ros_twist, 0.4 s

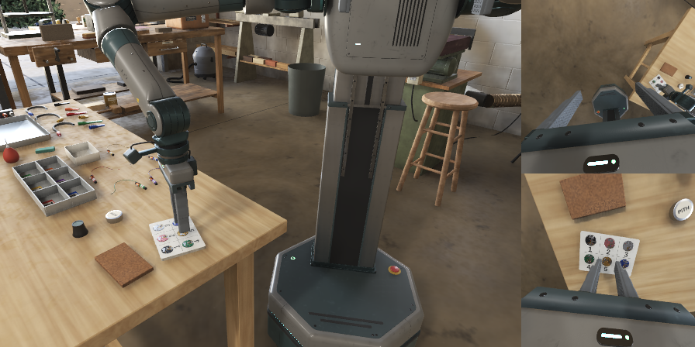R 418 -444 35, -1 0 -100, -81 -59 0, 32. L 625 -62 515, 0 0 -100, 0 -100 0, 128. Camera 1065 -150 528, -87 -14 -47, -17 99 1

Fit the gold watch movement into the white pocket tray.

right_twist: {linear: {x: -0.024, y: 0.030, z: 0.155}, angular: {x: 0.00, y: 0.00, z: 0.00}}
right_gripper: {position: 0.032}
left_twist: {linear: {x: -0.001, y: 0.000, z: 0.000}, angular: {x: 0.00, y: 0.00, z: 0.00}}
left_gripper: {position: 0.128}
